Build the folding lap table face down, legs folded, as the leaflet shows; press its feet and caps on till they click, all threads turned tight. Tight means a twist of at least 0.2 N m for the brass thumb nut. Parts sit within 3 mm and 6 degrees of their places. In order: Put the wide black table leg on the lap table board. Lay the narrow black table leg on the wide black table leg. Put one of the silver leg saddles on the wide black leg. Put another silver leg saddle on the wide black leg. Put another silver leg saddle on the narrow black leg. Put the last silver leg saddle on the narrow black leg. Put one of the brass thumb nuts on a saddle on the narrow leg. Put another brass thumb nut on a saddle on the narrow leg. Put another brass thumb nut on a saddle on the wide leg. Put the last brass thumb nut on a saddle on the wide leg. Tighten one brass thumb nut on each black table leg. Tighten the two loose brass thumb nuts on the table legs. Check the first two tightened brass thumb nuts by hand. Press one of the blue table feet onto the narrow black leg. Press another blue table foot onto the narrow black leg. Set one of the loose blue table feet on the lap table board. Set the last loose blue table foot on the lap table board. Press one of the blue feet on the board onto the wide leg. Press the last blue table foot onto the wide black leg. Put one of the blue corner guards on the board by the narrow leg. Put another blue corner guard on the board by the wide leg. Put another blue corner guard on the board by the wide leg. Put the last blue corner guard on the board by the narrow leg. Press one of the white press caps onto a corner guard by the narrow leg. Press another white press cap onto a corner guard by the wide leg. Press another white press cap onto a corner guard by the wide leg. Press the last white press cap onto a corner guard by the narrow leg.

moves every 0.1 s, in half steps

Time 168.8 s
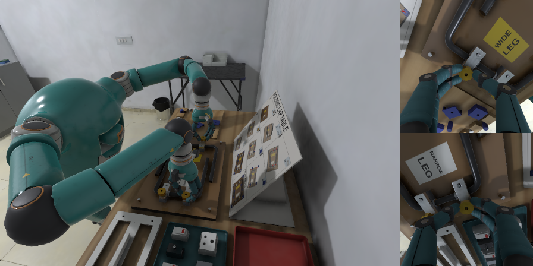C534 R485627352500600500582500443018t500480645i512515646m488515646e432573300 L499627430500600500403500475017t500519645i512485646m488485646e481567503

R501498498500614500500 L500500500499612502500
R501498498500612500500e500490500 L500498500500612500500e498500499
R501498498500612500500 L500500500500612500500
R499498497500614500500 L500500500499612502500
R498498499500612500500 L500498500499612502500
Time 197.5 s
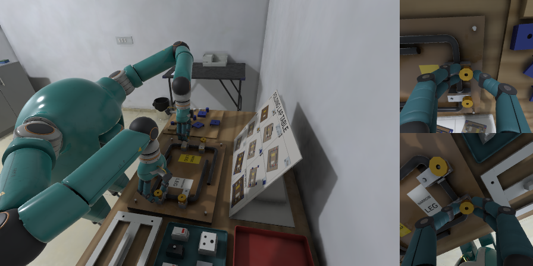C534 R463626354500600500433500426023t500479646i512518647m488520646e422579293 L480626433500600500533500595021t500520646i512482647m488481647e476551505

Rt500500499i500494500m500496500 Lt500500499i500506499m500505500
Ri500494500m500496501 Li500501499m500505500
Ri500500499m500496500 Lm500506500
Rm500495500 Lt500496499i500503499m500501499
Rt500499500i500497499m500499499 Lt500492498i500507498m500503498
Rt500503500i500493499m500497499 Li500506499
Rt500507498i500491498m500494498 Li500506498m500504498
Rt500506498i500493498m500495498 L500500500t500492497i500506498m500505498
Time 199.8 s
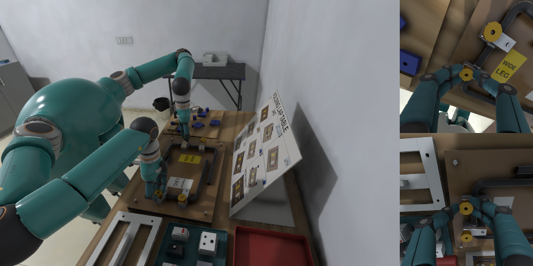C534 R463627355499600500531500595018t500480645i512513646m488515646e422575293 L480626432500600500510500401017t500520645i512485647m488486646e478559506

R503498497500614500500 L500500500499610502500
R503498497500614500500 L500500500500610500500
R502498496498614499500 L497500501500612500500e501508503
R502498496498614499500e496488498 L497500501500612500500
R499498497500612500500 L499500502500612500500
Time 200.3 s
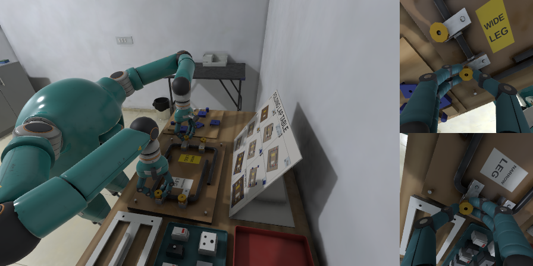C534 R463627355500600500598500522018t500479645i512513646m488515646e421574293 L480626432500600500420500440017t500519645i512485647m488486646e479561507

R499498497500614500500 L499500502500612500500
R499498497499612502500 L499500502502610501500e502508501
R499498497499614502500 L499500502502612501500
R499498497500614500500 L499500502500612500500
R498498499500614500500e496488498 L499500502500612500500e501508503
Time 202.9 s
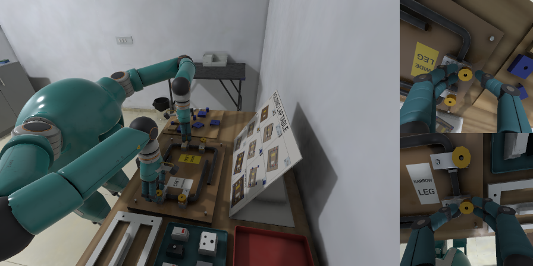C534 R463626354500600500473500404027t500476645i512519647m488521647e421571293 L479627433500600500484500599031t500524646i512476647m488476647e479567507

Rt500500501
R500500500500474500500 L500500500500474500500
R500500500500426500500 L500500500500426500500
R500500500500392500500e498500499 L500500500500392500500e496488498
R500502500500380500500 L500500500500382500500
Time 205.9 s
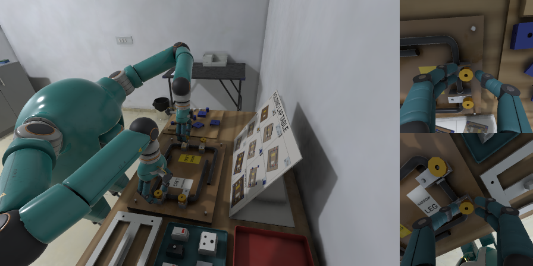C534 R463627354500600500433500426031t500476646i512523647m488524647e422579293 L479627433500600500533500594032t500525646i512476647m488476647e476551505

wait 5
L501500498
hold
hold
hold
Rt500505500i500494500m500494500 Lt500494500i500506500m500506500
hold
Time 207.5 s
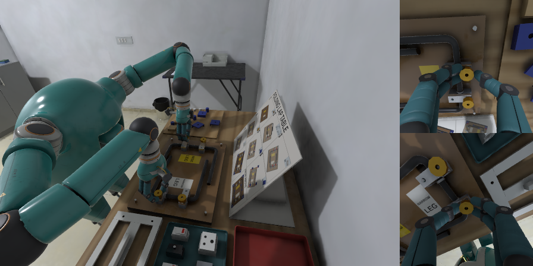C534 R463627354500600500433500426020t500479646i512516648m488515648e422579293 L479627432500600500533500594021t500523646i512485647m488485647e476551505

Rt500510497i500495498m500496498 Lt500493499i500502499m500503499
Lt500490497i500505498m500505498
Rm500495498 Lt500488496i500507497m500508497
R500500500500524500500t500507498i500494498 L500500500500524500500t500490496i500508497
R500500500500568500500m500494498e498490499 L500500500500568500500t500490497e501502503
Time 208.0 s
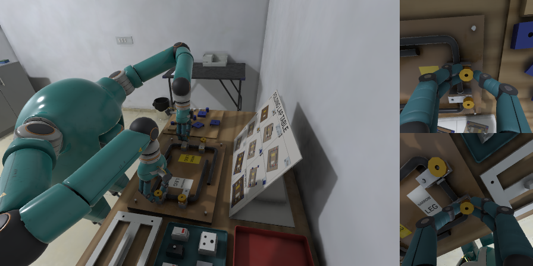C534 R463627354500600500428500431018t500481645i512516647m488516647e422579293 L479627432500600500539500592018t500520645i512485646m488485646e476552505

R500500500500600500500 L500500500500600500500
R500500500500612500500 L500500500500610500500
R500500500500614500500t500508497 L500498500499612502500e502512505
R500500500500612500500t500509497i500493498m500493498 L500500500499612502500
R500500500500612500500t500510496i500492497m500492497 L500500500500612500500
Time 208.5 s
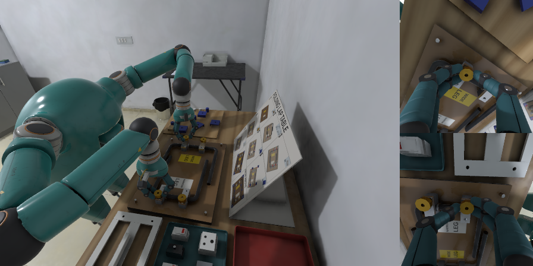C534 R463627354500600500402500522018t500481645i512516647m488516647e422578293 L480627432499600500598501518018t500520645i512485646m488485646e477555506

R500500500500612500500e500490500 L500498500500612500500e503506499
R500500500500612500500 L498500499500610500500
R502500501500612500500 L498500499500612500500
R502500501500612500500 L500498500500612500500
R502500501500612500500 L500500500500612500500e502508501
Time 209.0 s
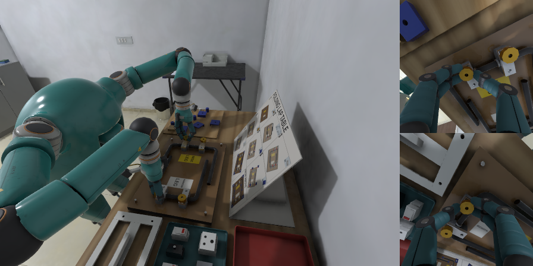C534 R463627354500600500469500595017t500481645i512516647m488515647e422576293 L480627432500600500566500425018t500520645i512485646m488485646e478558506

R502500501500612500500 L498500499500612500500
R502498501500612500500e498486499 L498498499500612500500
R502498501500614500500 L500500500501612503500
R503500499500614500500 L500500500502612501500e502504501
R503500499500612500500 L497500501500610500500
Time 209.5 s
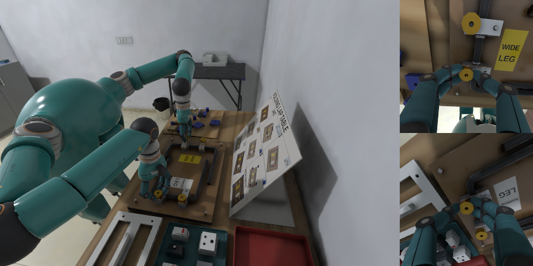C534 R463627354499600500567501575017t500481645i512515646m488515646e422574293 L480627432500600501469501405018t500520645i512485646m488485646e479560506

R503498499500612500500 L497498501500612500500
R503498499500612500500 L499500502499612502500
R501498498500612500500 L500500500499610502500e501506498
R501498498500614500500 L500498500500612500500
R501500498500614500500 L499498502500612500500
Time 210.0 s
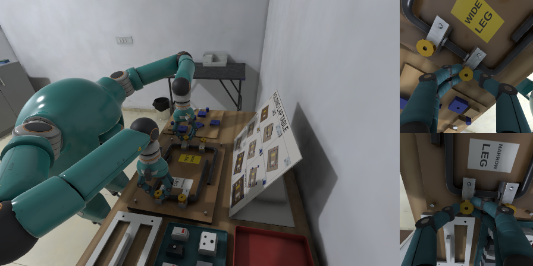C534 R463627354499600501598501480018t500481645i512515646m488515646e421573293 L480627432500600500403500478018t500520645i512485646m488485646e479563507

R501498498498614499500 L499500502502612501500
R501498498498612499500e498488499 L500500500502610501500e503508499
R501500498500612500500 L500498500500612500500
R501498498500612500500 L499498502500612500500
R501498498500612500500 L499500502500612500500e500506500
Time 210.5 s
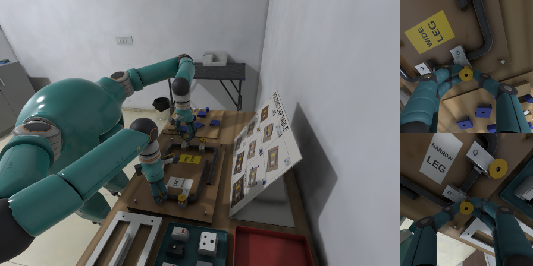C534 R463627354500600501532501405018t500480645i512515646m488515646e421572292 L480627432500600500431500573018t500520645i512485647m488485647e479566507

R500498500500612500500 L500500500499610502500
R500498500500588500500 L500498500499586502500
R500498500500544500500 L500498500500544500500
hold
hold
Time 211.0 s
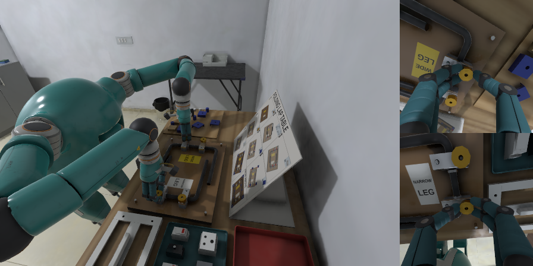C534 R463627354500600500472501404017t500481645i512515646m488515646e421571292 L480627432500600500485500599018t500520645i512485647m488485646e480567507

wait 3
L499498502
hold
hold
Rt500505498i500497499m500497499 Lt500495498i500504499m500504499
Rt500499500i500499500m500499500 Lt500501500i500501500m500501500
Rt500498500i500502500m500501500 Lt500502500i500499500m500499500
Rt500497500i500503500m500503500 Lt500503500i500497500m500497500
R500498500t500497500i500504500m500504500 Lt500504500i500496500m500496500
Rt500496500i500506500m500507500 Li500494499m500494499
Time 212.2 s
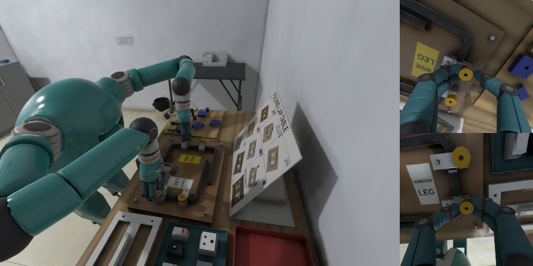C534 R463626354501600500472501404024t500477645i512518647m488518647e421571292 L480627432500600500484500599025t500523646i512481647m488481647e480567508

Rt500498500 Lt500502500
Ri500504500
Li500498500
hold
R500500500500474500500 L498500499500474500500
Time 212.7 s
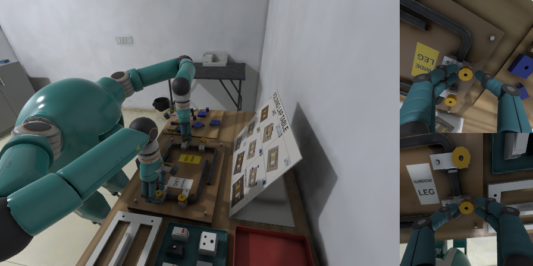C534 R463626354500600500474501403031t500475645i512523647m488524647e421571292 L479627433500600500482500598031t500525646i512477646m488477646e480567508

R500500500500426500500 L498500499500426500500e498490499
R500500500500390500500e502500501 L500500500500392500500
R500500500500380500500 L502498501500380500500
R500500500500380500500 L501498498500380500500e499490497
R500500500500380500500 L501500498500380500500
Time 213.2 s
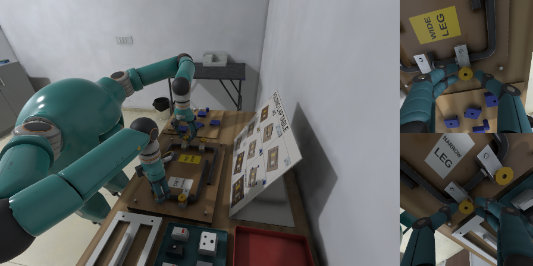C534 R463627354500600500568501427032t500475645i512524647m488524647e421572292 L479627432500600500408500538031t500525646i512476646m488476646e479565507

R500500500501378498500 L500500500501380498500e498488499
R500500500500378500500 L499500502501380498500
R500500500500380500500e502502501 L500500500500380500500e497488501
R500500500500380500500 L501500498500380500500
R500500500501380498500 L500500500500380500500
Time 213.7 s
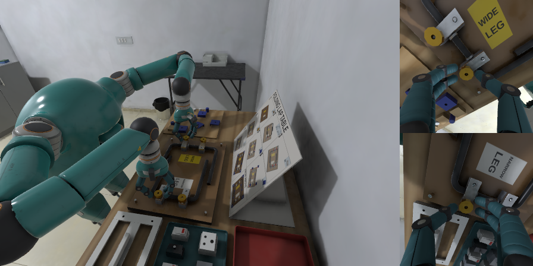C534 R463627354499600500596501529032t500475645i512524647m488524647e421574293 L479627432500600500425500434031t500525646i512476646m488476646e479562507

R500500500500378500500 L500500500500380500500e497486497
R500500500500378500500 L500500500500380500500
R500500500500380500500 L500498500501380498500
R500500500500380500500e499502497 L500500500501380498500
R500500500500380500500 L500500500501380498500e497486497
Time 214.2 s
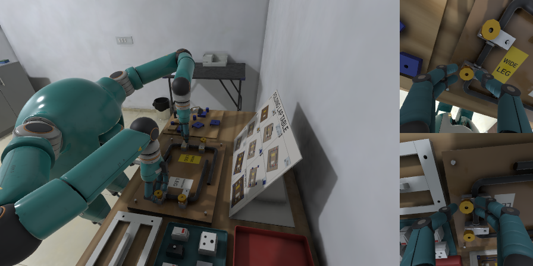C534 R463626354499600500516500599032t500475645i512524647m488524647e422575293 L479627432500600500526500403031t500525646i512476646m488476646e478559506

R500500500500380500500 L500500500500380500500
R500500500501378498500 L500500500500380500500
R500500500501380498500 L500500500500380500500e496486498
R500500500500380500500 L500500500500380500500
R500500500500378500500e500498500 L500500500501380498500
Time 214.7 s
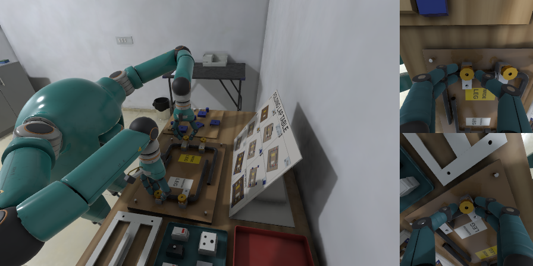C534 R463626354500600500418500557032t500475645i512524647m488524647e422577293 L479627432499600500598501481031t500525646i512476646m488476646e477556506

R500500500500378500500 L500500500501380498500
R500500500501380498500 L500498500500380500500e495484496
R500500500501380498500 L500500500500380500500
R500500500498378499500 L501500498498380499500
R500500500498380499500 L500500500500380500500
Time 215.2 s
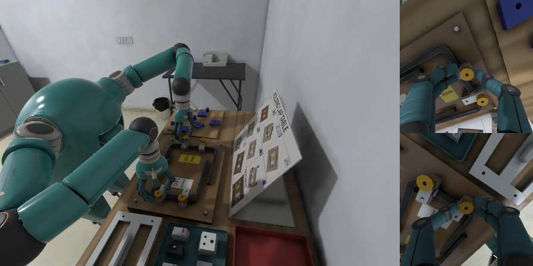C534 R463626354500600500413500450032t500475645i512524647m488524647e422578293 L479627432500600500561500580031t500525646i512476646m488476646e476552506

R500500500500406500500 L500500500500406500500e496486494
R500500500500454500500 L500500500500454500500
R500500500500488500500
hold
L500500500
hold
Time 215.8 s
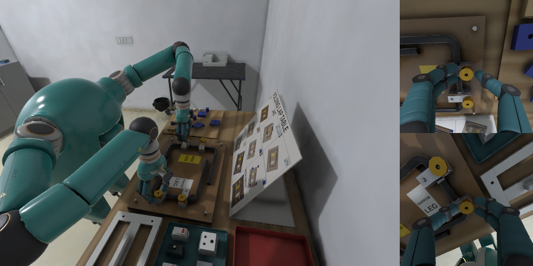C534 R463627354500600500433500426032t500475645i512524647m488524647e422579293 L479627432499600500533500594031t500525646i512476646m488476646e476551505

hold
R500502500
L500502500
hold
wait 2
Rt500505500i500495500m500494500 Lt500495500i500504500m500504500
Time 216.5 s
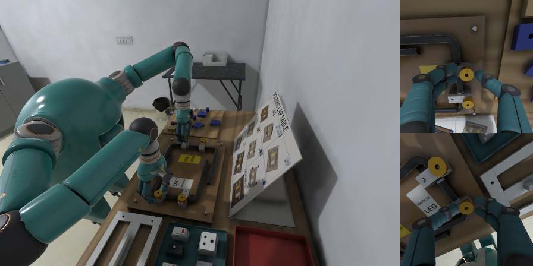C534 R463627354500600500433500426031t500475645i512523647m488524647e422580293 L479627432499600500533500594031t500525646i512477646m488476646e476551505

hold
Rt500505500i500495500m500494500 Lt500495500i500504500
Rt500505500i500495500m500494500 Lt500495500i500504500m500504500
Rt500499500i500495500m500494500 Lt500500499i500504501m500504501
Rt500499500i500495500m500499500 Lt500501499i500504500m500504500
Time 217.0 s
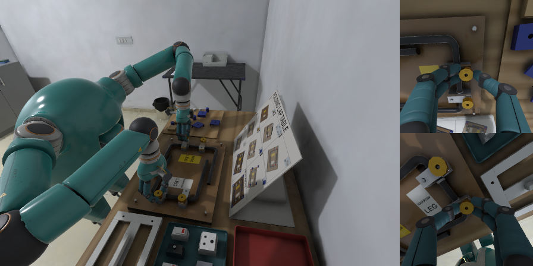C534 R463627354500600500433500426020t500479646i512516647m488517648e422580293 L479627432499600500533500594021t500521646i512482647m488482647e476551505

Ri500494500 Li500505500m500505500
Rt500501500i500499500m500497499 Li500506500m500501500
Rt500505499i500498499m500494498 Lt500501500
Rt500509497i500496497m500491497 Lt500499500i500501499m500501499
Ri500495497 Lt500496499i500503498m500504498
Ri500495498 Lt500492498i500505497m500507498
Lt500491497i500507497m500508497
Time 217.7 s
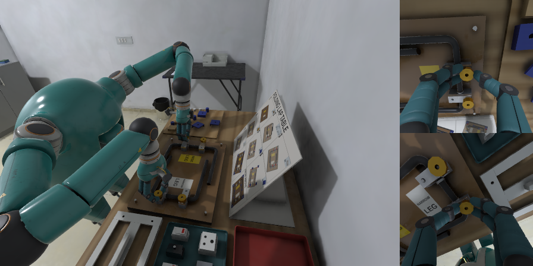C534 R463627354500600500433500426018t500480645i512514646m488516647e422580293 L479627432499600500533500594018t500520645i512486646m488484646e476551505

Lt500495498i500505498m500506498
R500498500500524500500 L500500500500524500500
R500498500500568500500e498490499 L500498500500568500500m500505499
R500500500500600500500 L500498500500600500500
R500500500500612500500 L500500500500610500500
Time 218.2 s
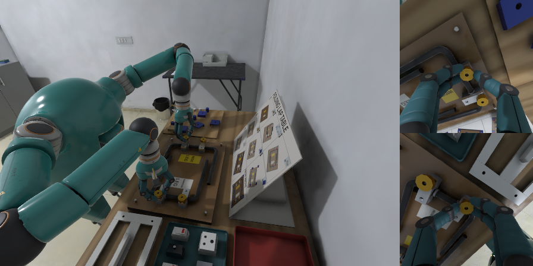C534 R463627354500600500404500470017t500481645i512514646m488516647e422578293 L479627432499600500576500565018t500521645i512487646m488485646e477552505

R500498500500614500500 L500500500500612500500
R500498500500612500500t500508497i500494498m500492497 L500500500500612500500t500493498i500506498m500506498e502508501
R500500500500612500500t500509497i500493498m500491497e498490499 L500498500500612500500t500492498m500507498
R500498500500612500500t500510497m500490497 L500498500500610500500i500507498
R503498499500612500500 L501500498500610500500
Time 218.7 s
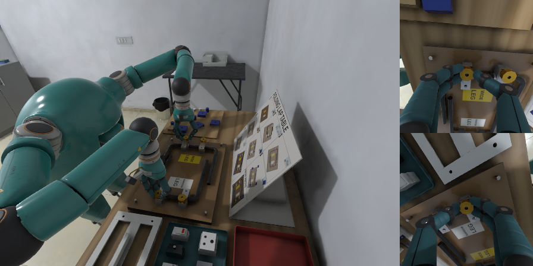C534 R463627354500600500426500568017t500481645i512514647m488515647e422577293 L479627432500600500595500468017t500520645i512487646m488485647e477555506

R503500499500612500500 L501500498500612500500t500495498i500504498m500505498
R500500500500612500500i500492497 L501500498499612502500t500494498i500505498m500506498e502508501
R500500500500612500500 L501500498499612502500t500493498i500506498
R501500498500612500500e496486498 L498500499500612500500t500492497i500507498m500508497
R501498498500612500500 L498500499500612500500
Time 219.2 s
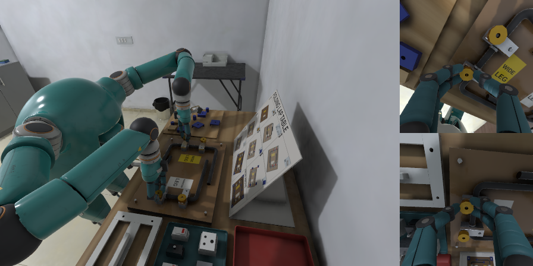C534 R463627354500600500521500598017t500481645i512514647m488515647e422576293 L480627432500600500520500402017t500520645i512487646m488485646e478558506

R501498498500612500500 L498500499499612502500
R501500498500612500500 L498500499499612502500e502510501
R501498498500612500500 L498500499500610500500
R501498498500614500500 L498498499500612500500
R501500498500614500500 L496500498499612502500e501506503
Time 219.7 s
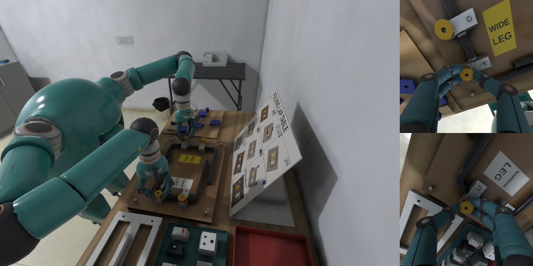C534 R463627354499600500595500532017t500481646i512514647m488515647e421575293 L480627432500600500427500432017t500520645i512487646m488485646e479562507

R501498498500612500500 L496500498499612502500
R501498498500612500500e496490498 L497498501500612500500
R501500498500612500500 L497500501500612500500
R500498500500612500500 L497500501499610502500
R498498499500612500500 L497500501501610503500e502506496
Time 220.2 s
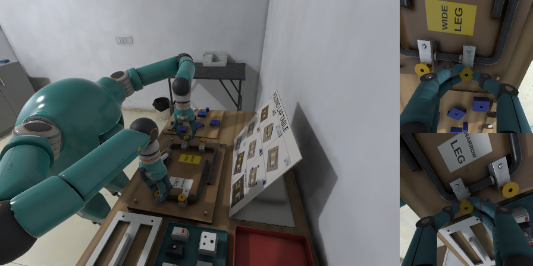C534 R463627354500600501575500434017t500480646i512513646m488514647e421573292 L480627432500600499404500528017t500520645i512486647m488485646e479564507

R500498500500612500500 L497500501502612501500
R500498500500612500500t500509497i500494498m500493498 L497498501500612500500
R500498500500612500500t500510496m500492497e500486500 L497498501500612500500
R500498500500612500500 L497500501500612500500
R500498500500588500500i500493497 L499500502502588501500e502504501
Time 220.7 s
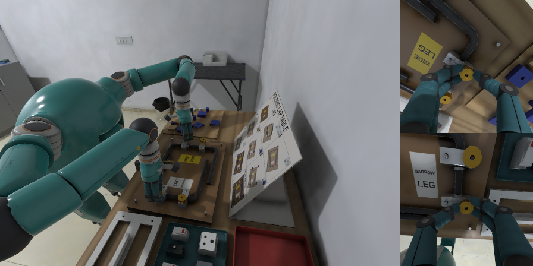C534 R463627354500600500483500401017t500481646i512514647m488515647e421571292 L479627432500600500473501596017t500520645i512487647m488485646e480567507

R500498500500544500500 L499498502502542501500
Rt500509497i500494498m500493498
Rt500508497i500495498m500494498 Lt500494498i500506498m500507498
R500498500t500507497i500496498 L499500502500500500500t500493498
Li500507497m500508497
Lt500492498
Rt500504499i500498499m500497499 Lt500496499i500503499m500504499
Rt500500501i500500501m500500501 Lt500500499i500500501m500500501
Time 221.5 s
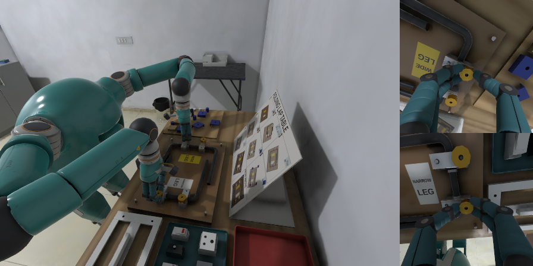C534 R463627354500600500473500404018t500480646i512514646m488515647e421571292 L479627432500600500484500599018t500520645i512486646m488485647e480567507

Rt500499500i500502500m500502500 Lt500502500i500498500m500498500
Rt500497500i500503500m500503500 Lt500503500i500497500m500497500
Rt500496499i500504499m500504499 Lt500504500i500496499m500496499
Rt500494500i500508500m500509499 Lt500504500i500491499m500493499
Rt500498500m500507499 Lt500501500i500492500
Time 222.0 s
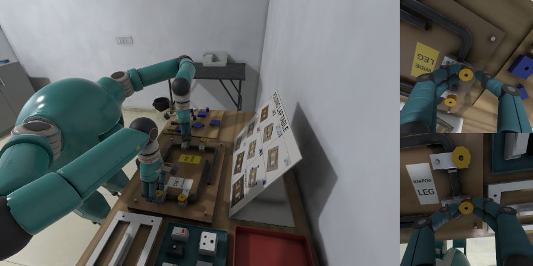C534 R463627354500600500473500404029t500475646i512520646m488522647e420571292 L479627432500600500483500599029t500525645i512480646m488479646e480567507

Rm500504499 Li500495500m500496500
Rm500501500
hold
R500500500500474500500 L500498500500474500500
R500500500500428500500 L500498500500428500500
R500502500500396500500m500499500 L500500500500394500500e497488501
